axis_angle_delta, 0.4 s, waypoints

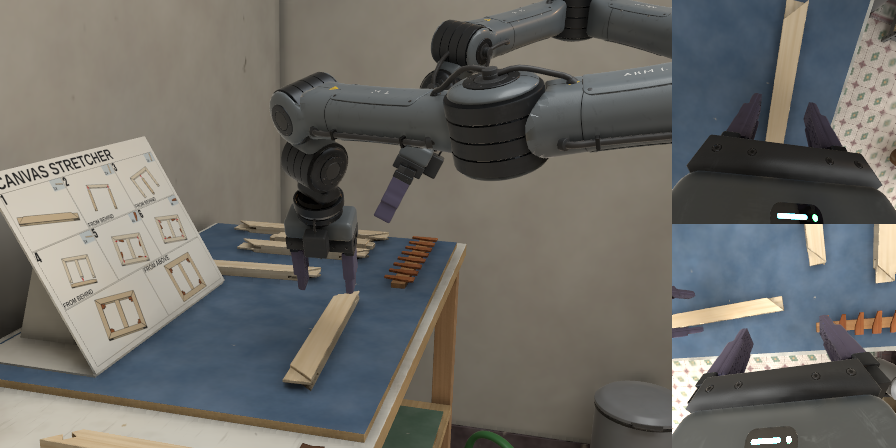R 578 -209 181, 42 4 -91, 9 -100 0, 94. L 627 -14 107, 3 -39 -92, -100 -7 0, 61. Base. Camera 321 1019 460, 27 -93 -24, -96 -28 1

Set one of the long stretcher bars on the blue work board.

right position: 0.0 0.0 0.0
left position: -0.1 0.1 -7.6; rotation: 0.01 0.24 0.97 0.5
